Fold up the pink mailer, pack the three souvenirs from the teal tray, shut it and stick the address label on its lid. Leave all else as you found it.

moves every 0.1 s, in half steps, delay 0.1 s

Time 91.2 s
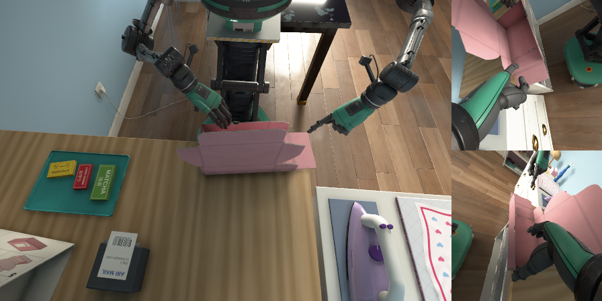C562 R487657368501600501593500462096t515488623i521606624m504607625r487607621l473602604e417640435 L590659358523597508593475528000t532417588i527357597m506471578r490462559l479462554e639595433

Lm500497495
Lm500497495
Lm500497496
Lm500497496
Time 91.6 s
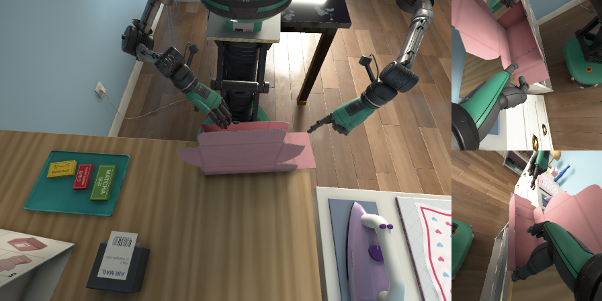C562 R487657368501600501593500462096t515488623i521606624m504607625r487607621l473602604e417640435 L590659358523597508593475528000t532417588i527357597m506467571r490462559l479462554e639595433

Lm500497496
Lm500496496
Lm500496496
Lm500496497
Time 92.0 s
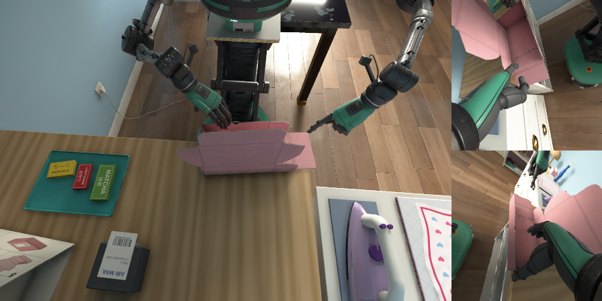C562 R487657368501600501593500462096t515488623i521606624m504607625r487607621l473602604e417640435 L590659358523597508593475528000t532417588i527357597m506463566r490462559l479462554e639595433

Lm500498498
hold
hold
Le499510502
Le499518504
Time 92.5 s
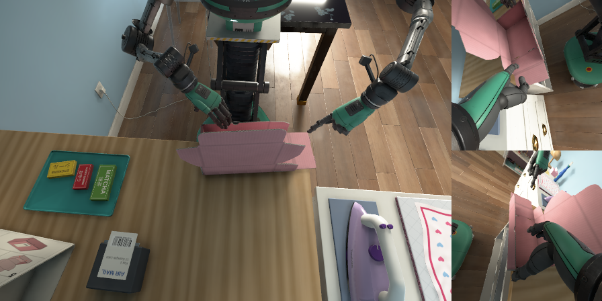C562 R487657368501600501593500462096t515488623i521606624m504607625r487607621l473602603e417640435 L591659358523597508593475528000t532417588i527357597m505460564r490462559l479462554e639595433

Le497526503
Le494532504
Rl499502499 L500500500e492538504
Le490546505
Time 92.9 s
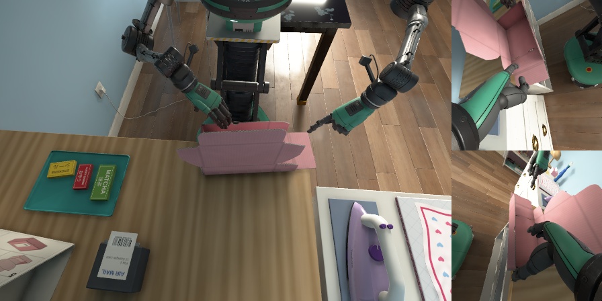C562 R487657368501600501593500462096t515488623i521606624m504607625r487607621l473602603e417640435 L591659358523597508593476528000t532417588i527357597m505460564r490462559l479462554e638600434

Le485556505
L498500499e479564505
Le473570505
Le465574502
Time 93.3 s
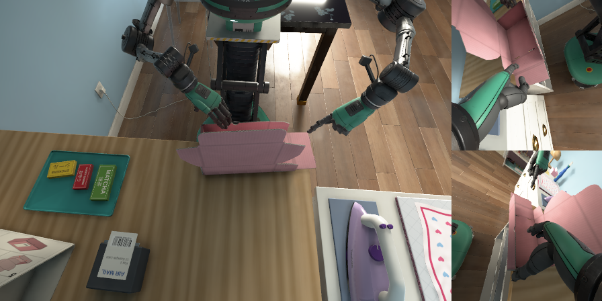C562 R487657368501600501593500462096t515488623i521606624m504607625r487607621l472604602e417640435 L590659358523597507593476528000t532417588i527357597m505460564r490462559l479462554e633616435

Le458576500
Le450574497
Le444572495
Le439566491
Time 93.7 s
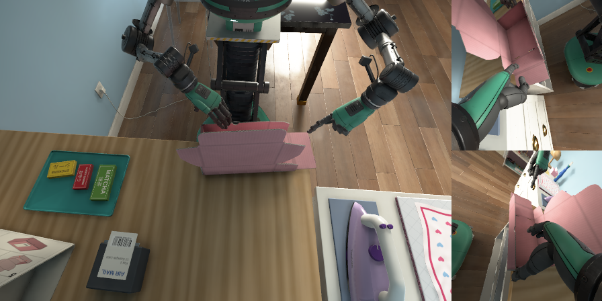C562 R487657368501600501593500462096t515488623i521606624m504607625r487607621l472604602e417640435 L591659358523597507593476529000t532417588i527357597m505460564r490462559l479462554e623632435

Le454546492
hold
hold
hold
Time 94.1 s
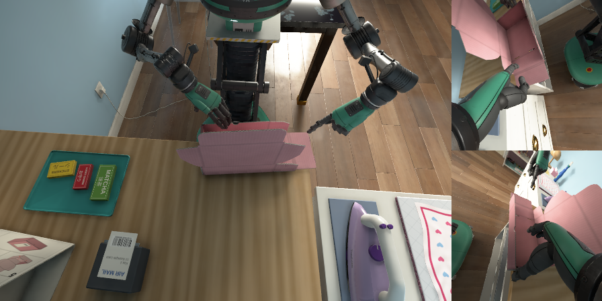C562 R487657368501600501593500462096t515488623i521606624m504607625r487607621l472604602e417640435 L591659358523597507593476528000t532417588i527357597m505460564r490462559l479462554e617638434

hold
R525506473500496500500t500508502i500492502m500496500r500496500l500498501
R547514447500492500500t500514502i500486502m500491500r500490500l501494503
R558516434497490501500t500516501i500485501m500488500r500487500l501492504 L500500500
